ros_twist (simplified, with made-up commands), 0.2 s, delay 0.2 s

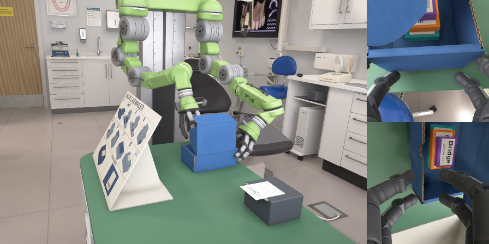R 508 -52 853, 38 8 -92, 92 9 39, 30, tips 18 -23 147, 18 23 147, -18 23 146, -18 -23 146. L 564 95 782, -2 -72 -70, -100 3 0, 115, tips 18 63 145, 18 -68 144, -18 -47 147, -18 47 147. Base. Camera 1536 -490 1216, -90 35 -27, 35 94 3

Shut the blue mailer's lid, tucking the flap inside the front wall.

right_twist: {linear: {x: 0.082, y: -0.178, z: 0.045}, angular: {x: 0.13, y: 0.44, z: 0.36}}
right_gripper: {position: 0.030}
right_thumb: {thumb_x: 0.000, thumb_y: 0.000, thumb_z: 0.000}
right_index: {index_x: 0.000, index_y: 0.000, index_z: 0.000}
right_middle: {middle_x: 0.000, middle_y: 0.000, middle_z: 0.000}
right_ring: {ring_x: 0.000, ring_y: 0.000, ring_z: 0.000}
left_twist: {linear: {x: 0.000, y: 0.000, z: 0.000}, angular: {x: 0.00, y: 0.00, z: 0.00}}
left_gripper: {position: 0.100}
left_thumb: {thumb_x: 0.000, thumb_y: 0.000, thumb_z: 0.000}
left_index: {index_x: 0.000, index_y: 0.000, index_z: 0.000}
left_middle: {middle_x: 0.000, middle_y: 0.000, middle_z: 0.000}
left_ring: {ring_x: 0.000, ring_y: 0.000, ring_z: 0.000}
cmd_vel: {linear: {x: 0.000, y: 0.000}, angular: {z: 0.00}}
